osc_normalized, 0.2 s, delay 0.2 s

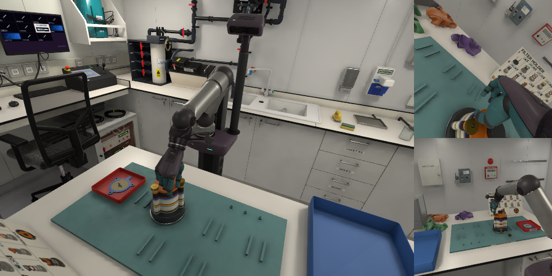R 657 177 180, -1 0 -100, 99 12 -1, 20, tips 16 23 124, 16 74 125, 6 43 74, -10 40 66, -21 39 59. Base. Camera 1087 473 661, -81 -35 -47, -43 90 6

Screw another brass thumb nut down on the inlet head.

[-0.101, -0.007, 0.002, 0.000, 0.000, 0.000, 0.51, 0.008, -0.009, 0.000, 0.000, 0.000, 0.000, 0.000, 0.000, 0.000, 0.000, 0.000, 0.000, 0.000, 0.000, 0.000, 0.000, 0.000, 0.000]
